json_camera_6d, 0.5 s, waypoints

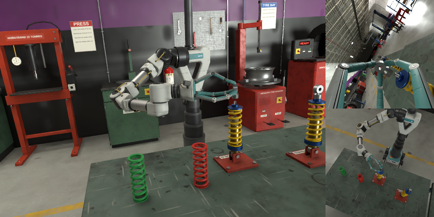R 269 -77 828, 98 -3 -20, 8 96 25, 26, tips 0 -17 198, 17 11 199, -17 11 199. Base. Camera 470, -8 -97 -25
{"arm": {"position": [0.269, -0.077, 0.828], "rotation": [-0.186, 0.262, -0.947, 0.083, 0.965, 0.250], "gripper": 0.026, "thumb": [0.000, -0.017, 0.198], "index": [0.017, 0.011, 0.199], "middle": [-0.017, 0.011, 0.199]}, "base": [0.000, 0.000, 0.000]}

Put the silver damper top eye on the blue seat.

{"arm": {"position": [0.271, -0.069, 0.829], "rotation": [-0.190, 0.156, -0.969, 0.043, 0.988, 0.151], "gripper": 0.011, "thumb": [0.000, 0.000, 0.193], "index": [-0.007, -0.004, 0.189], "middle": [0.008, -0.003, 0.189]}, "base": [0.000, 0.000, 0.000]}
